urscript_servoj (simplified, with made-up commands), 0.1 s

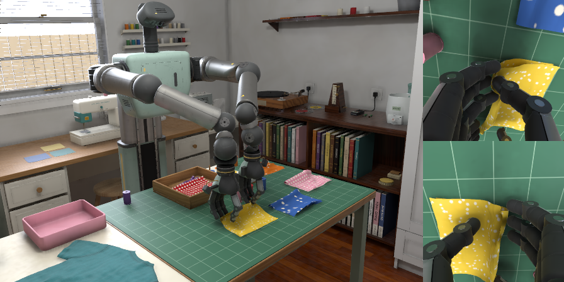R joints 91 2 -126 51 -62 22 -44, 657 -89 40, 0 0 -100, -99 -14 0, 34, tips 0 -27 145, 23 25 147, 0 25 147, -23 25 147. L joints 92 3 -121 59 -62 18 -21, 636 44 50, 1 -4 -100, 99 16 1, 0, tips 0 8 145, 23 -1 145, 0 -9 148, -23 2 145. Torso joints 754. Base. Camera 1569 -821 624, -77 58 -27, 60 80 -4
right: servoj([1.5928, 0.0393, -2.1910, 0.8901, -1.0785, 0.3893, -0.7719])
right: rq_move(186)
right: set_thumb([0.000, -0.027, 0.145])
right: set_index([0.023, 0.025, 0.147])
right: set_middle([0.000, 0.025, 0.147])
right: set_ring([-0.023, 0.025, 0.147])
left: servoj([1.6087, 0.0526, -2.1048, 1.0214, -1.0772, 0.3086, -0.3721])
left: rq_move(255)
left: set_thumb([0.000, 0.008, 0.145])
left: set_index([0.023, -0.001, 0.145])
left: set_middle([0.000, -0.009, 0.148])
left: set_ring([-0.023, 0.002, 0.145])
set_torso([0.754])
set_base([0.000, 0.000, 0.0000])

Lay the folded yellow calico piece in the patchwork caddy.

right: servoj([1.5762, 0.0305, -2.1982, 0.8693, -1.0686, 0.3896, -0.7768])
right: rq_move(185)
right: set_thumb([0.000, -0.027, 0.146])
left: set_thumb([0.000, 0.000, 0.141])
left: set_middle([0.000, 0.000, 0.145])
set_base([0.000, 0.000, 0.0004])
